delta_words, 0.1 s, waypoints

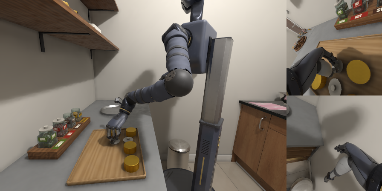R 236 174 1387, 0 100 0, -78 0 63, 96, tips 15 -12 123, 21 106 124, 4 106 125, -13 107 122, -28 104 102. L -139 361 591, 0 100 0, 65 0 76, 8, tips 15 -33 124, 24 -57 126, 6 -56 125, -10 -40 65, -21 -40 58. Base. Camera 395, 1 22 98, 100 -2 0

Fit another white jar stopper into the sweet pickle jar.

R right 1 up 1 tipaway 0 L left 30 up 60 away 10 tipaway 0 close 8t501489497i499505498m499506498r500500496l500500496 B500500500
